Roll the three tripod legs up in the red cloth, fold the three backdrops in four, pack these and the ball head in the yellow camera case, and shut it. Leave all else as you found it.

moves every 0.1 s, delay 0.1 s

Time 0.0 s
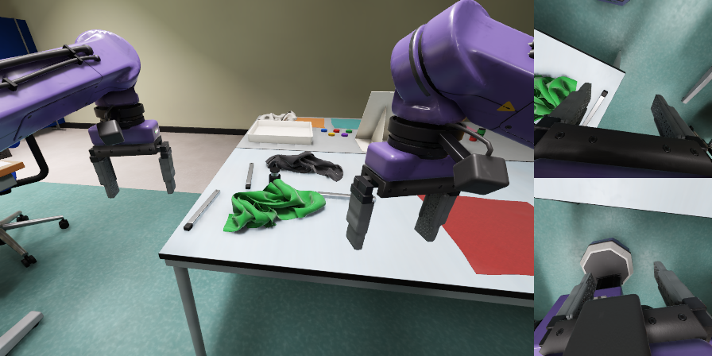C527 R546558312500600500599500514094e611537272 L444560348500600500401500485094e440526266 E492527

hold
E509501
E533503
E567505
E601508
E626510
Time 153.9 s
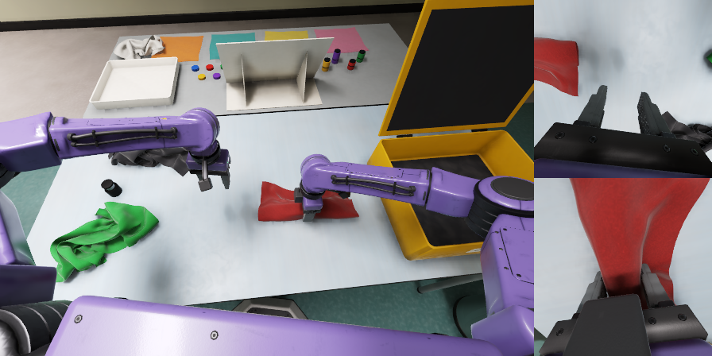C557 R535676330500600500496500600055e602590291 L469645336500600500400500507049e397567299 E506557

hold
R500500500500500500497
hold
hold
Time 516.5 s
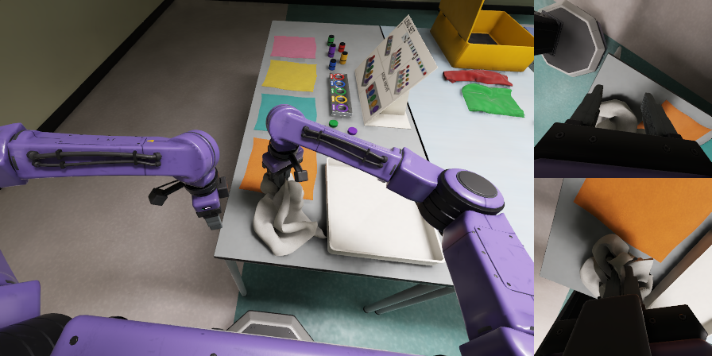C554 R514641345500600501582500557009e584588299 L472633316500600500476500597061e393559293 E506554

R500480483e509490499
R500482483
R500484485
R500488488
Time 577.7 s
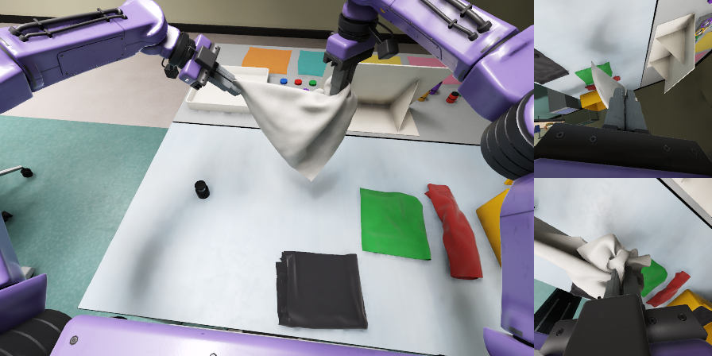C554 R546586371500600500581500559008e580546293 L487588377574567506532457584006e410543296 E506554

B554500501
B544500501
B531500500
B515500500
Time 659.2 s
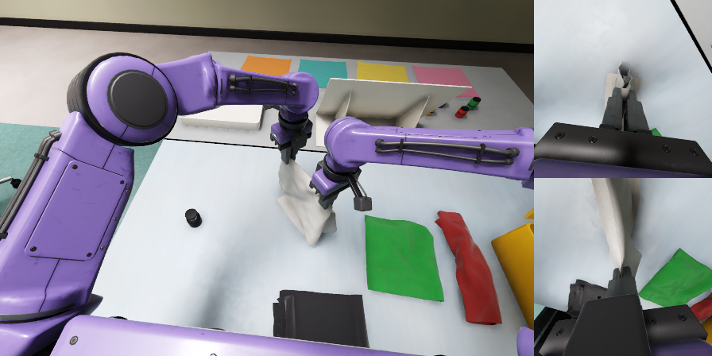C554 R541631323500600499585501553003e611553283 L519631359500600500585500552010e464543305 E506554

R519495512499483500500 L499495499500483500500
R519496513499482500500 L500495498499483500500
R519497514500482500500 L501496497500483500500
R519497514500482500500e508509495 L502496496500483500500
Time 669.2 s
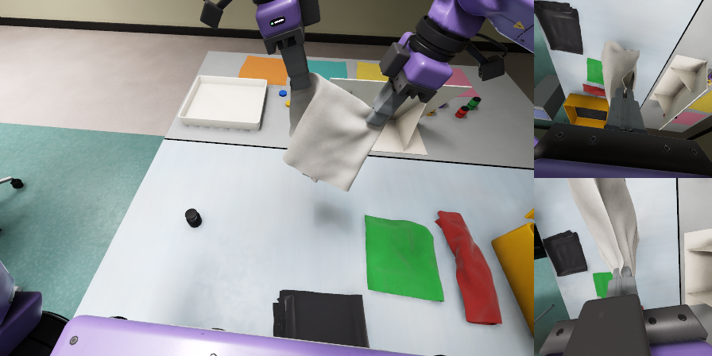C554 R552574334474596502510500599003e618544271 L518557337535594497510499600003e439512280 E506554

R482482494501500515500 L495462492503499496500
R480481494501500515500 L495462492
R480481494501500515500 L496463492503499497500
R481482495501500515500 L496465493502500497500
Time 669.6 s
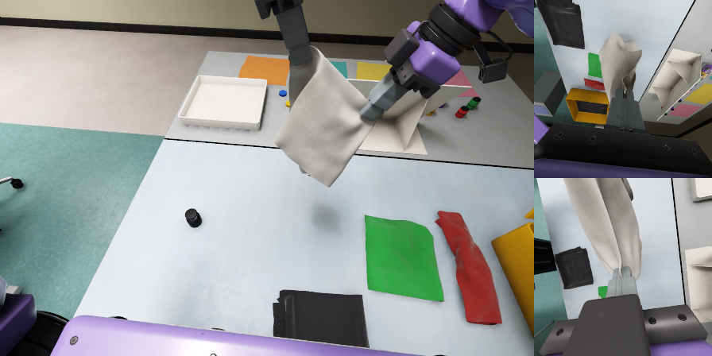C554 R546568332459591504510500599003e620546269 L517545335538592501509496599003e437510276 E506554

R483483496501500513500 L496469494502500497500
R486487497501500510500 L497476496502500497500
R490491498501500507500 L498483498
R495495499 L499491499
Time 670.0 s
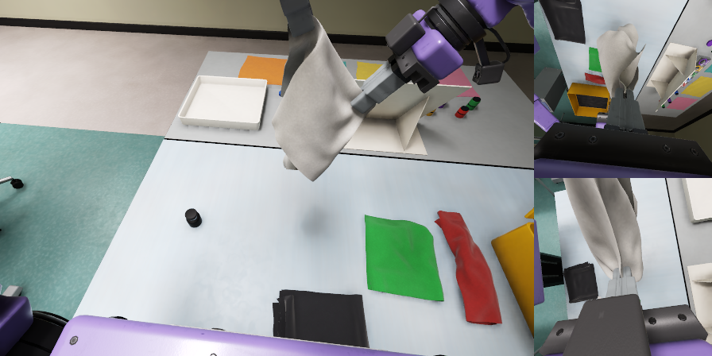C554 R540563331446584505510501600003e621547268 L516534332541591503509493599003e436508274 E506554

hold
hold
R500500500
hold
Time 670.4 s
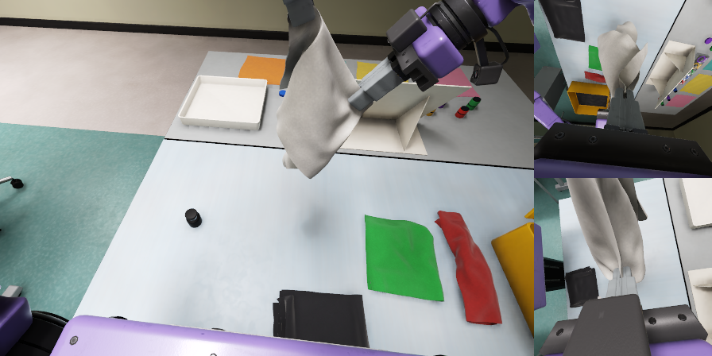C554 R539562330443582505510500599003e621547268 L516532332542591504509492599003e437508273 E506554

hold
hold
R500500500500500500533
hold
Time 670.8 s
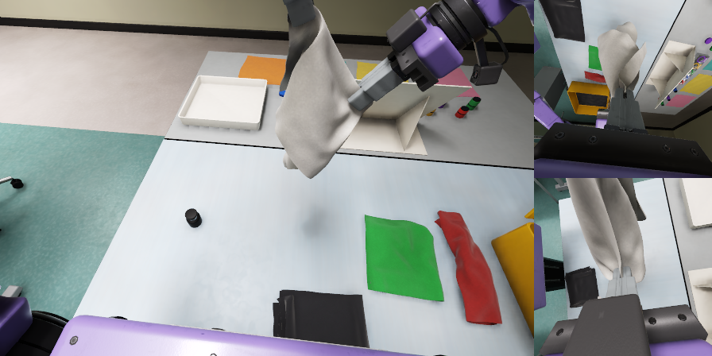C554 R539562330443582505510500599003e622547268 L516532332542591504509492599003e437508273 E506554

hold
hold
hold
hold
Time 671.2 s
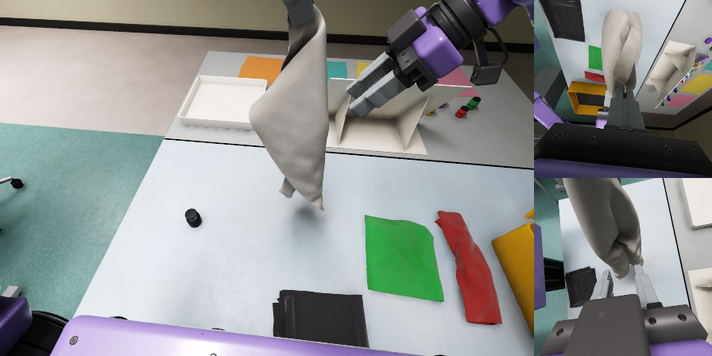C554 R539562330443582505510500599036e621547268 L516532332542591504509492599003e437508273 E506554

hold
R503500499
R508501499501500502504
R517502497501500504500
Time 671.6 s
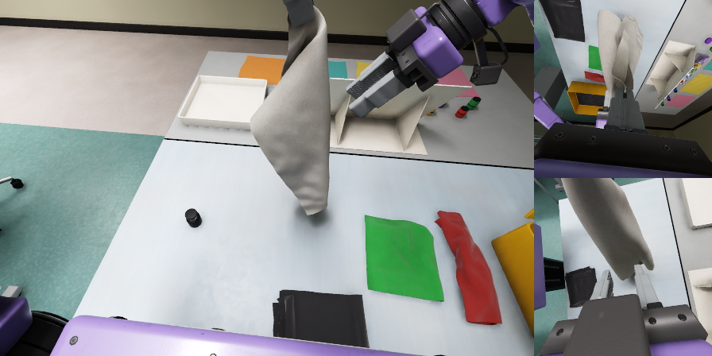C554 R539562330443582505510500599036e621547268 L516532332542591504509492599003e437508273 E506554

R526505497501500506505e517518485
R531508496501500508500
R531512496501500510503
R527516497501500512500
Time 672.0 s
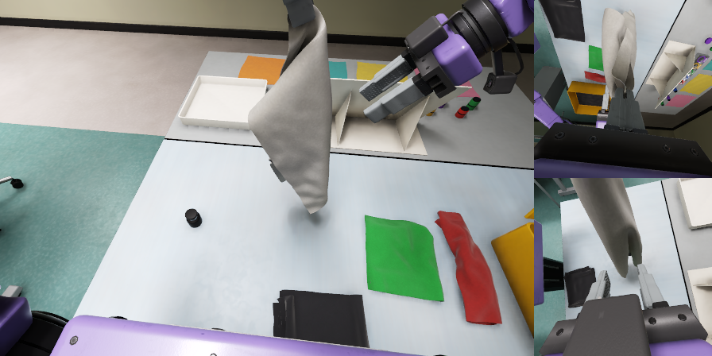C554 R546563330438578507510500599045e626552264 L516532332542591504509492599003e437508273 E506554

R522520498501500514503
R517526498501500515500
R515532498501500516503
R513537498502500517500
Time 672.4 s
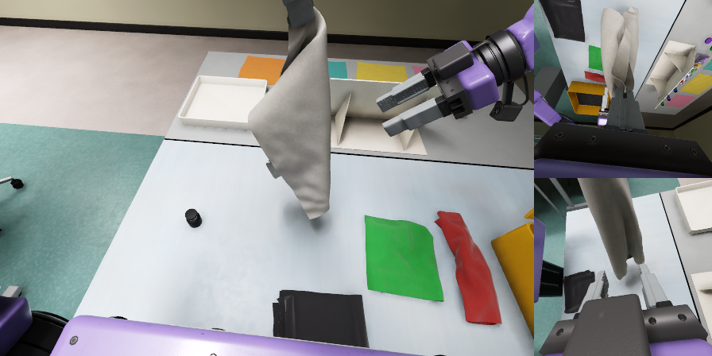C554 R554569329427568508510500599051e632560256 L515532332542591504509492599003e436508273 E506554

R512540499502500517503
R510542499502500517500
R508544499501500516500
R505543499501500516500
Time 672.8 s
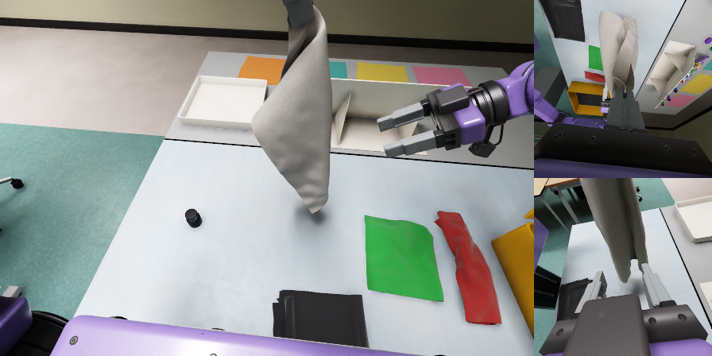C554 R558582328416553509510500599057e636568248 L515532332542591504509492599003e436508273 E506554

R503542500501500515500
R501541500502500514500
R500540500502500513503
R499540500502500513500
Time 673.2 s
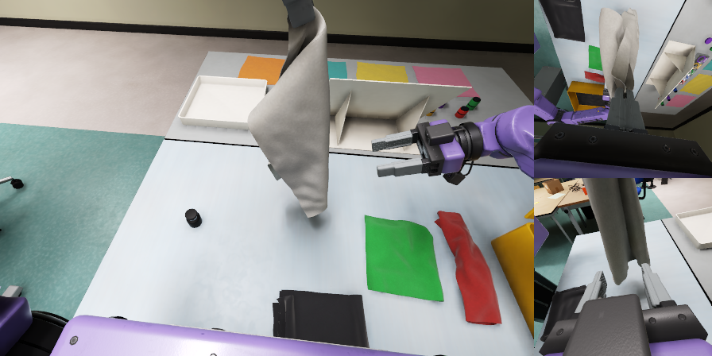C554 R559596328408538509510500600057e637573244 L516532332542591504509492599003e436508273 E506554

R499540500501500512500
R499540500501500512500
R500540500501500511500
R500539500501500512500e496518511
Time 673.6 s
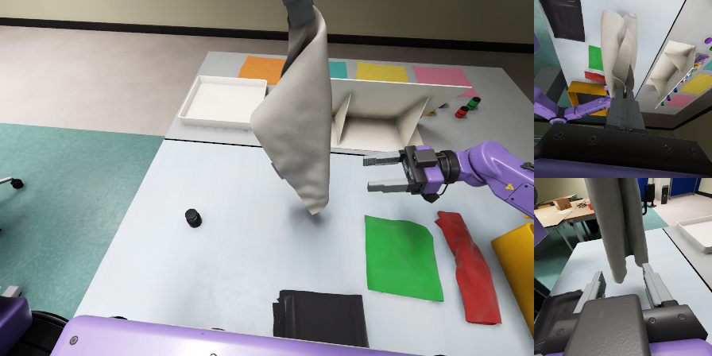C554 R559609328403524509510500600060e637577245 L516532332542591504508492599003e436508273 E506554

R499539499501500512500
R499537499501501511500
R499533500501501509500
R500525500501501507500
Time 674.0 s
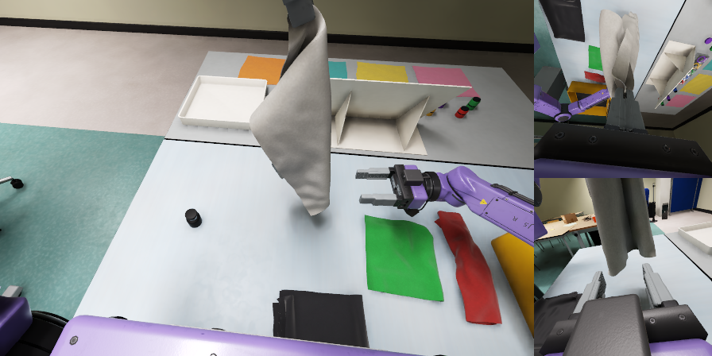C554 R559621328401511510510500600060e635582249 L515532332542591504508492599003e436508273 E506554

R500517500500500505500
R500509500500500503500
hold
hold
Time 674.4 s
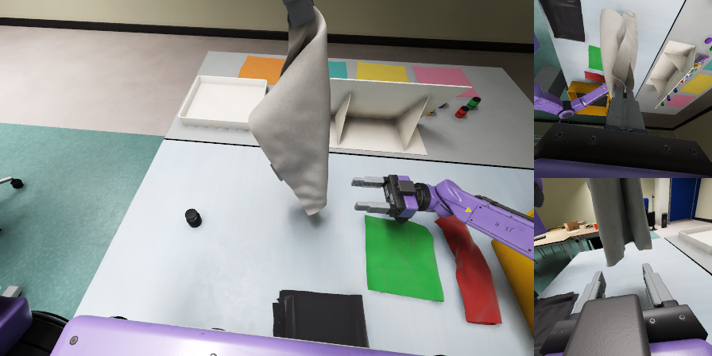C554 R559628328401504510510500599060e634586252 L516532332542591504509492599003e436508273 E506554

hold
hold
hold
hold
